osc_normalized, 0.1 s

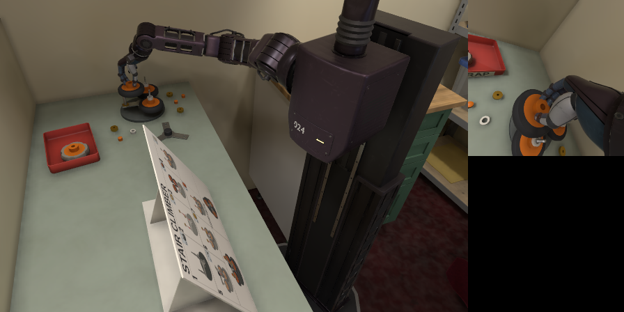R 258 -686 160, 1 2 -100, 40 -92 -1, 21, tips 13 22 104, 21 57 106, 5 55 105, -8 36 47, -18 35 43. Base. Camera 629 371 746, -47 -60 -65, -80 61 2

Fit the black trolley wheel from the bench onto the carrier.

[0.017, -0.101, 0.003, -0.003, -0.001, -0.070, 0.85, 0.001, 0.028, -0.015, -0.004, -0.014, -0.009, 0.000, -0.014, -0.004, 0.000, 0.000, 0.000, 0.000, 0.000, 0.000, 0.000, 0.000, 0.000]
